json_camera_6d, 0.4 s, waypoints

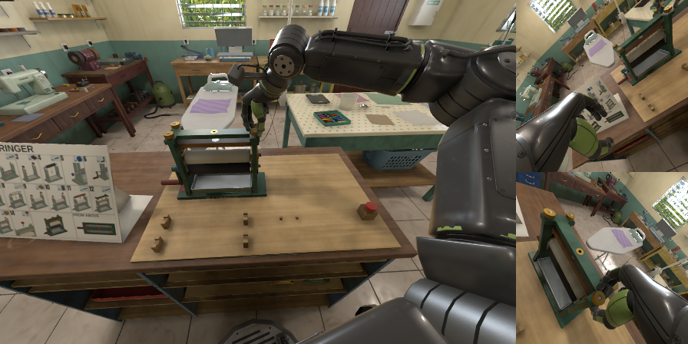R -10 -124 503, 1 74 67, -53 -57 63, 31, tips 15 24 124, 24 70 125, 7 70 126, -10 39 63, -21 40 58. L -418 56 219, 0 74 67, 6 67 -74, 40, tips 14 -20 124, 24 -74 126, 7 -75 125, -10 -40 66, -22 -40 59. Base. Head -18 42. Camera 528, 0 -74 -67
{"right": {"position": [-0.010, -0.124, 0.503], "rotation": [-0.849, 0.360, -0.386, -0.528, -0.567, 0.633], "gripper": 0.031, "thumb": [0.015, 0.024, 0.124], "index": [0.024, 0.070, 0.125], "middle": [0.007, 0.070, 0.126], "ring": [-0.010, 0.039, 0.063], "little": [-0.021, 0.040, 0.058]}, "left": {"position": [-0.418, 0.056, 0.219], "rotation": [0.998, -0.046, 0.044, 0.064, 0.667, -0.742], "gripper": 0.040, "thumb": [0.014, -0.020, 0.124], "index": [0.024, -0.074, 0.126], "middle": [0.007, -0.075, 0.125], "ring": [-0.010, -0.040, 0.066], "little": [-0.022, -0.040, 0.059]}, "base": [0.000, 0.000, 0.000], "head": [-0.323, 0.733]}

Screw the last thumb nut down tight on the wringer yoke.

{"right": {"position": [-0.009, -0.126, 0.505], "rotation": [-0.219, 0.656, -0.723, -0.976, -0.145, 0.165], "gripper": 0.023, "thumb": [0.015, 0.028, 0.124], "index": [0.024, 0.067, 0.125], "middle": [0.007, 0.065, 0.125], "ring": [-0.010, 0.040, 0.066], "little": [-0.021, 0.039, 0.060]}, "left": {"position": [-0.418, 0.056, 0.219], "rotation": [0.998, -0.047, 0.044, 0.064, 0.666, -0.743], "gripper": 0.040, "thumb": [0.015, -0.019, 0.124], "index": [0.024, -0.074, 0.126], "middle": [0.007, -0.075, 0.125], "ring": [-0.010, -0.040, 0.065], "little": [-0.021, -0.040, 0.059]}, "base": [0.000, 0.000, 0.000], "head": [-0.323, 0.733]}
